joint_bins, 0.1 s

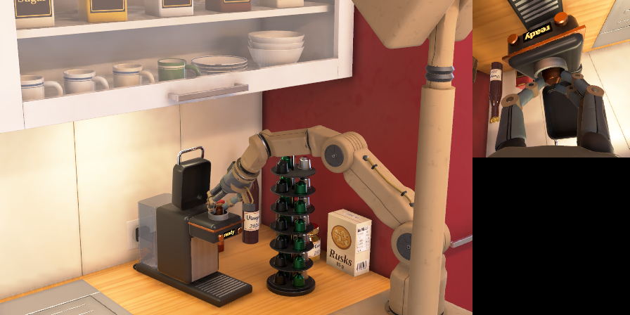R joints -9 45 60 -15 42 -80, 591 80 1133, 62 6 -78, 11 98 16, 18, tips 0 -17 122, 10 20 123, -10 12 121. Torso joints 554. Camera -816 1157 1767, 75 -60 -28, -63 -78 0

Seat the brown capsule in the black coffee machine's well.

128 128 128 128 128 128 60 128 126 128 128 130 128 128 130 128 128
